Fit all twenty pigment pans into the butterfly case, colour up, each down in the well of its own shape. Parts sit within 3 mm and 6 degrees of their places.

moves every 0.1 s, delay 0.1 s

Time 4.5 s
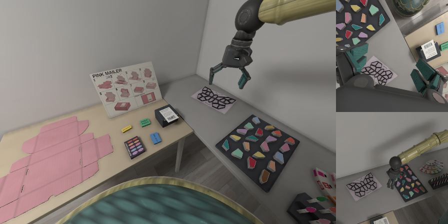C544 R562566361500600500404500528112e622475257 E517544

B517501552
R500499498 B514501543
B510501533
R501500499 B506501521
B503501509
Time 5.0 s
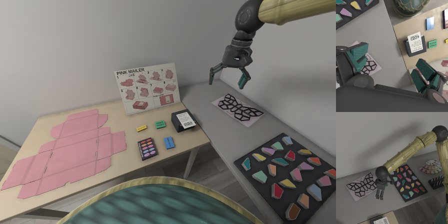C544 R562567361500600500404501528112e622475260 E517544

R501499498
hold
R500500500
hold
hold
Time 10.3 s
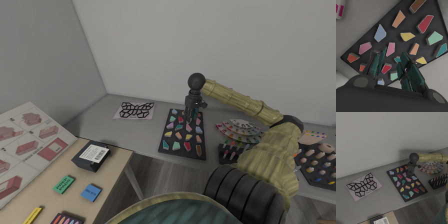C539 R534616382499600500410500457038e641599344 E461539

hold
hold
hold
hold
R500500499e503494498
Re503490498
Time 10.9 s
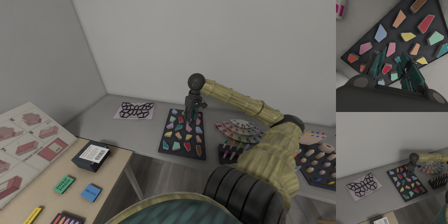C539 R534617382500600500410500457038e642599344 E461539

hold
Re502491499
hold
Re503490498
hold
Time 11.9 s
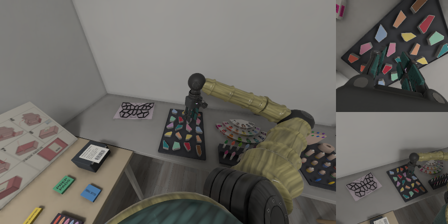C539 R534617382500600500410500457038e644591342 E461539

hold
hold
R500499500500501500500e500494500
Re503491498
hold
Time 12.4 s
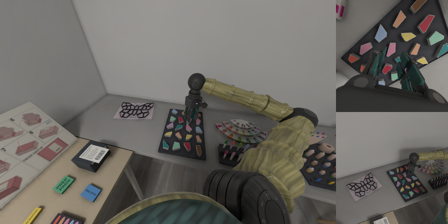C539 R534617382500600500410500457038e645587342 E461539

Re500494500
hold
Re502494499
hold
Re502495499
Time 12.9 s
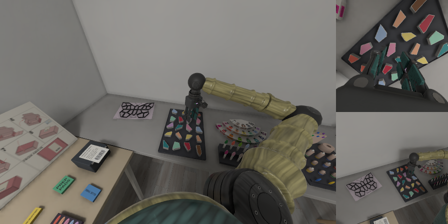C539 R534617382500600500410500457038e645584341 E461539

hold
Re501494500
hold
hold
hold
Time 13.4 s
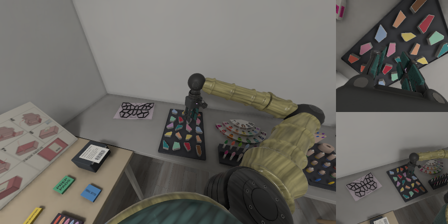C539 R534617382500600500410500457038e646582341 E461539

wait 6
R500501499
R500504499
R500516499501499499500
R499529500
R499537500
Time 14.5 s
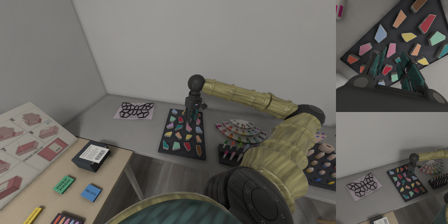C539 R534620382500600500410500457038e646582341 E461539

R500536499
R500524499
R500510499
hold
R500500499500499500500
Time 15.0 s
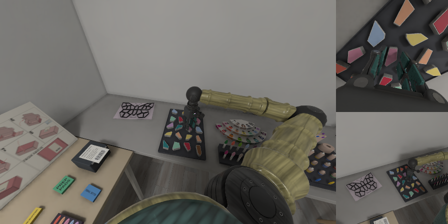C539 R534635382501600501410501456038e647582339 E461539

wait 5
R499499499
hold
hold
hold
R499502500
R498505500500501501500
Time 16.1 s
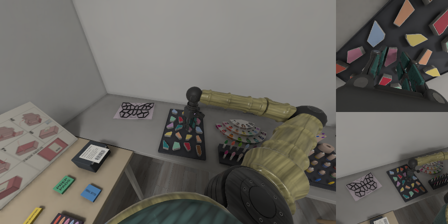C539 R534634382500600501410501456038e647582339 E461539

R498508499
R499509499
R499507500
R499505500
hold
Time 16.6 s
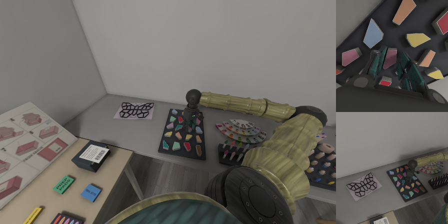C539 R534638382500600500410500456038e647583339 E461539

hold
R500500500500500500483
hold
hold
hold
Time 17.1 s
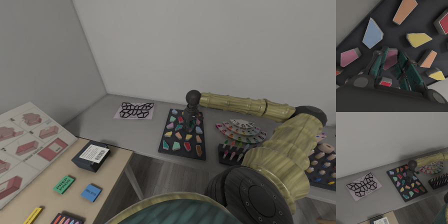C539 R534639382500600500410500456029e647583339 E461539

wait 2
R499495499501500500490
R499489499
R497480501500501500500
R493475505
R484480510500503499500
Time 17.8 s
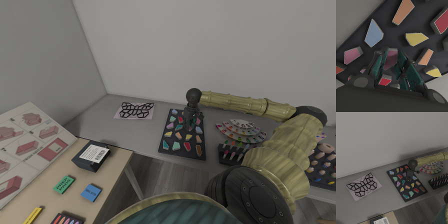C539 R533635382499600501410500457028e647583340 E461539

R476490516500506499500
R466497523500508500500
R458499527500508500500
R453500531500509500500
R451500532500509500500
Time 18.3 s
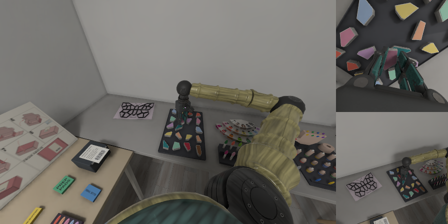C539 R519629392500600500406500467028e633578356 E461539

R450499533501509501500e453492539
R450499533501509501500
R450500533501510500500
R450499533501510500500
R450499533501509501500e452494526
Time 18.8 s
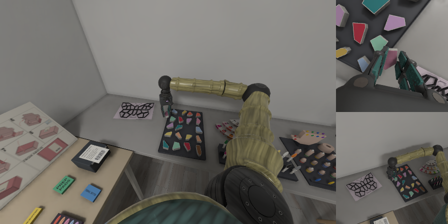C539 R492630410501600499401500484028e608572377 E461539

R450499533501509501500e450495524
R450500534501509500500e448495522
R450499533501510500500e449496519
R452500532501510500500e450499516
R455500530501509501500e452499513
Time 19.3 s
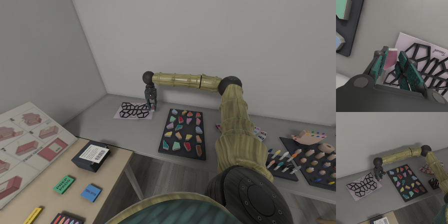C539 R466629428501600499400501501028e580569390 E461539

R460500527502509501500e456498510
R464501524502509500500e461499507
R470503520501509500500e464501506
R476505516501509501500
R483506512501507501500
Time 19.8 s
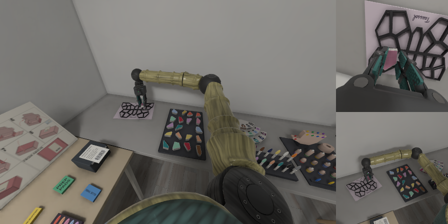C539 R445630442501600499402501518028e556569395 E461539

R489506508501505500500
R494505504500504500500
R497503502
R500501501
R500500500501500500500
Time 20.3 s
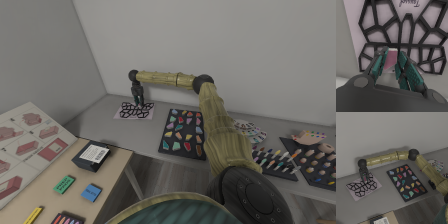C539 R439633446500600499404500527028e549570396 E461539

hold
hold
hold
R499502498
R498505497
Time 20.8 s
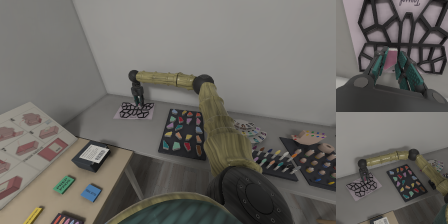C539 R439634446500600500404500527028e549570396 E461539

R499508498500500501500
R499509499
R500509499e499507501
R500507499
R500505499
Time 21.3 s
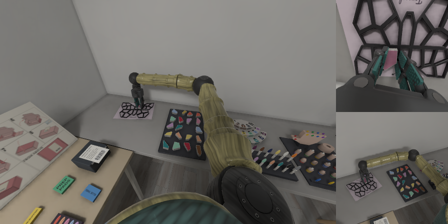C539 R439638445499600500404499527028e549571396 E461539

R500502500
hold
R499501500
hold
hold
R500501500500499500510
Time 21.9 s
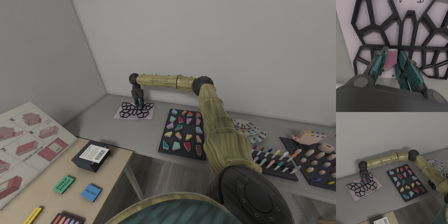C539 R439639445499600500404499527028e549572396 E461539

R500501500500499500509
hold
hold
R500496499
R500493499
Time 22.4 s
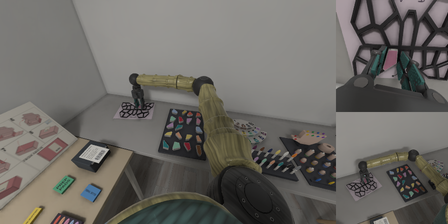C539 R439639445499600500404499527038e549572396 E461539

R503487498
R509481495
R518481491e520495498
R529488488e532498496
R540496484e544500493
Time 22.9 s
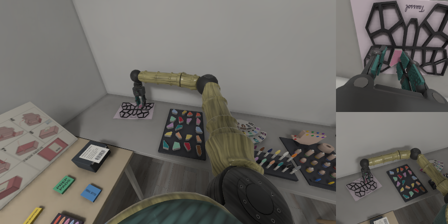C539 R444632443499600500404499527038e554569396 E461539

R548498481e552503490
R553499478e555503487
R556500477e558502483
R556500476e555503481
R556499477e555506478
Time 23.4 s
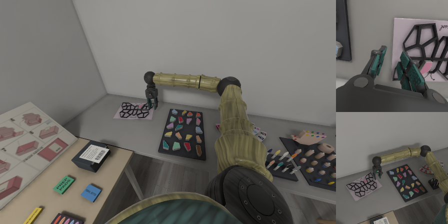C539 R471632432499600501404499527038e582570389 E461539

R556499477
R557500476499500499500
R557500476
R556500477
R556500477
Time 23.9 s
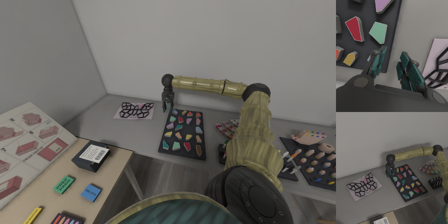C539 R502631420499600501404499527038e611573375 E461539

R556500477
R556499477
R555500477
R553500478
R548500480500500499500
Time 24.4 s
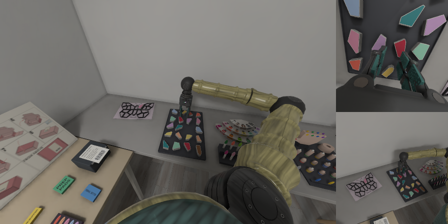C539 R531631408499600501404499527038e636579353 E461539

R543502482e527508463
R536503485
R529504488
R522504491
R515505494
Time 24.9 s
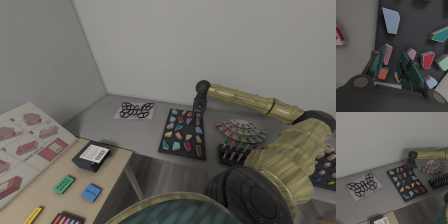C539 R551633400500600501404499527038e651584333 E461539

R508504496
R504502498
R501500499
hold
hold
R499502500
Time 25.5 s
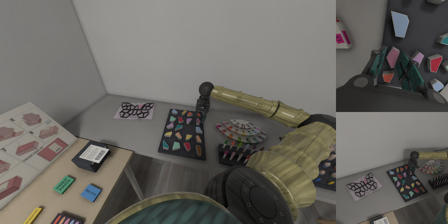C539 R555635398500600501404500527038e653585328 E461539

R500505501
R500508501499500500500
R500509500
R499508500
R499505500
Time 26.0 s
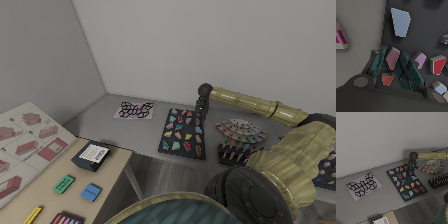C539 R555638399500600500404500527038e653585329 E461539

R499502499
R500500499
R500500499500500500483
hold
hold
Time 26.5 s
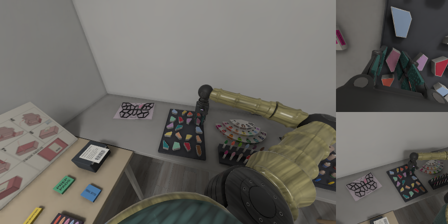C539 R555639399500600500404500527029e653585329 E461539

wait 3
R500495500
R499489500
R496481501
R491476503500499500500
R481481506500497500500
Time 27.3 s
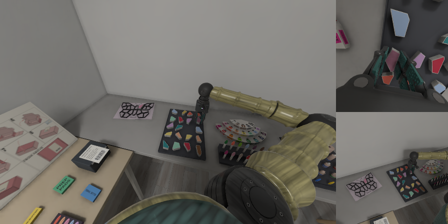C539 R554635399500600500404500527029e653585329 E461539

R470490510500496499500
R457496515500496499500
R447499519501495500500
R441500520501494501500
R438499520500494501500
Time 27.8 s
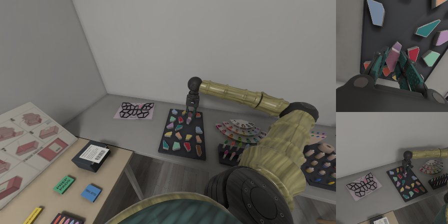C539 R536630405501600500402501520028e641581347 E461539

R437499521500494500500
R437499522501494500500e449490545
R437500522501494501500
R437500522501494501500
R436499522501494501500
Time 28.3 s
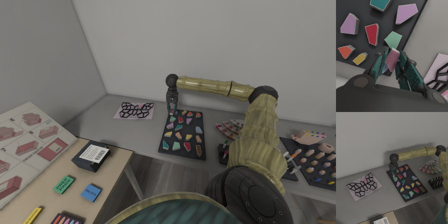C539 R503630417501600499400501509029e615574372 E461539

R436499522501495501500e442494531
R437499522501495501500e442495527
R438500522501494501500e440496524
R438499522501494500500e438497521
R438499521501494500500e439498517
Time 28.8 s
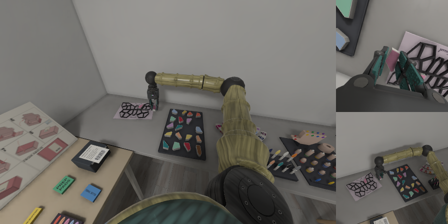C539 R469630429500600499400500498029e582570389 E461539

R440499521501494501500e441498513
R443500520501494501500e441499510
R449501518501494501500e445499507
R455502516501495501500e452501504
R463503514501495501500e459501502
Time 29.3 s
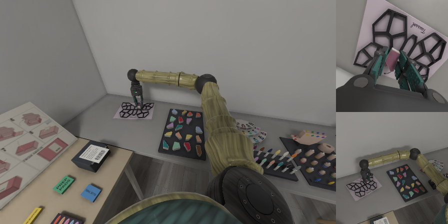C539 R437630440500600499401500487029e550569396 E461539

R471505511501495500500e468502500
R479506508501495500500e476505500
R486507506501496501500e485504500
R493506503e494504500
R497504501e498503500
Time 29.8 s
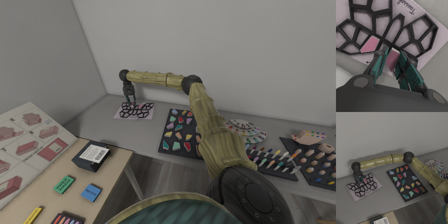C539 R423633445500600499402500478029e533571396 E461539

hold
hold
hold
R500502500
R500504500500499500500
R499507500
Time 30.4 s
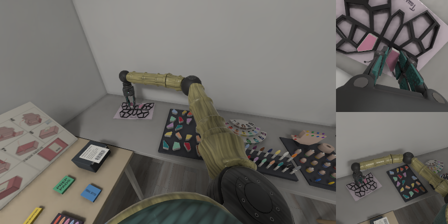C539 R422635446499600500402499478029e532571396 E461539

R499508499
R500508499
R500506499
R500505500
R500504500
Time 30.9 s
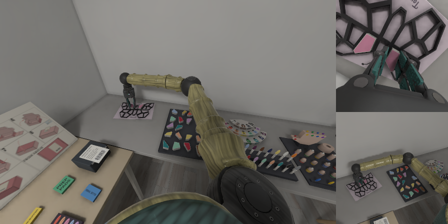C539 R422638446499600500403499477029e532573397 E461539

hold
hold
hold
R499501500500500500510
R499501500500500500509
hold
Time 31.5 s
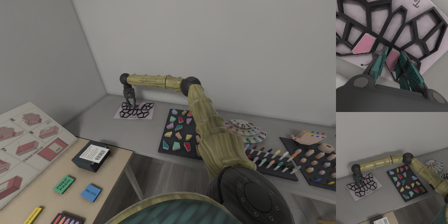C539 R422640446499600500403499477036e532573396 E461539

R500499499
R500497499
R501493499
R503485497499501500500
R508477494499503499500e511492499
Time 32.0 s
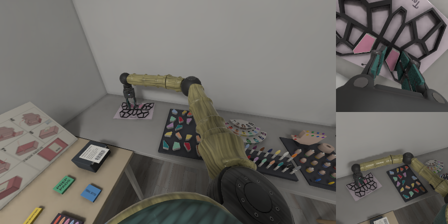C539 R422638445499600500403499477038e532572396 E461539

R516477488499506499518e520494500
R525486481498509500500
R535494476497511500500
R543499470497512499500e550499497
R547499466496513499500e553502495
